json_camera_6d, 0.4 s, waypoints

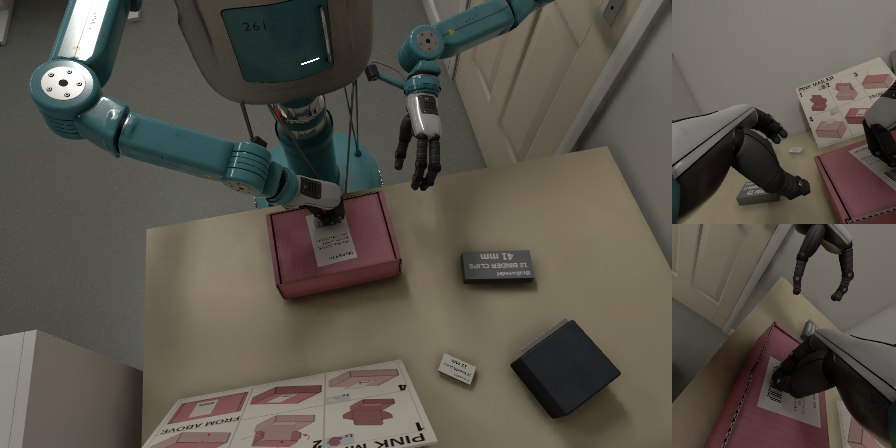R -21 -17 930, 8 44 89, 100 -2 -8, 0, tips 14 43 124, 19 51 125, 4 48 124. L 131 -93 861, -19 87 45, -29 -49 82, 70, tips 15 -4 125, 21 -89 125, 4 -89 126. Base. Camera 916, -8 -45 -89
{"right": {"position": [-0.021, -0.017, 0.930], "rotation": [0.014, -0.895, 0.445, 0.997, -0.023, -0.077], "gripper": 0.000, "thumb": [0.014, 0.043, 0.124], "index": [0.019, 0.051, 0.125], "middle": [0.004, 0.048, 0.124]}, "left": {"position": [0.131, -0.093, 0.861], "rotation": [-0.936, -0.027, -0.350, -0.292, -0.493, 0.820], "gripper": 0.070, "thumb": [0.015, -0.004, 0.125], "index": [0.021, -0.089, 0.125], "middle": [0.004, -0.089, 0.126]}, "base": [0.000, 0.000, 0.000]}

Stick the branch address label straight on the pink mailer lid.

{"right": {"position": [-0.064, -0.025, 0.887], "rotation": [0.028, -0.895, 0.445, 0.997, -0.009, -0.081], "gripper": 0.053, "thumb": [0.015, 0.008, 0.125], "index": [0.021, 0.084, 0.126], "middle": [0.004, 0.086, 0.126]}, "left": {"position": [0.131, -0.093, 0.860], "rotation": [-0.937, -0.020, -0.349, -0.294, -0.493, 0.819], "gripper": 0.070, "thumb": [0.015, -0.004, 0.125], "index": [0.021, -0.089, 0.125], "middle": [0.004, -0.090, 0.126]}, "base": [0.000, 0.001, 0.000]}
